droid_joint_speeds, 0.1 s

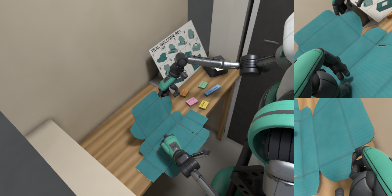R joints 42 22 -38 84 52 -77 -7, 525 -69 113, -20 1 -98, 71 69 -14, 27, tips 16 17 107, 17 74 106, 6 44 74, -10 40 66, -21 39 60. L joints -14 33 -20 110 38 -13 -15, 423 121 23, 46 -28 -84, -73 43 -54, 10, tips 14 -36 124, 24 -61 126, 6 -60 125, -10 -40 66, -21 -39 60. Torso joints 331. Base. Camera 108 590 910, 47 -54 -70, -82 -55 -13

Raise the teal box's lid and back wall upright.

[0.05, -0.07, -0.12, -0.04, -0.35, -0.01, 0.40, 0.72, 0.000, 0.000, 0.000, 0.000, 0.000, 0.000, 0.000, 0.000, 0.000, 0.000, 0.000, 0.000, 0.000, 0.000, 0.000, 0.00, 0.00, 0.00, 0.00, 0.00, 0.00, 0.00, 0.74, 0.000, 0.000, 0.000, 0.000, 0.000, 0.000, 0.000, 0.000, 0.000, 0.000, 0.000, 0.000, 0.000, 0.000, 0.000, 0.000, 0.000, 0.000, 0.00]
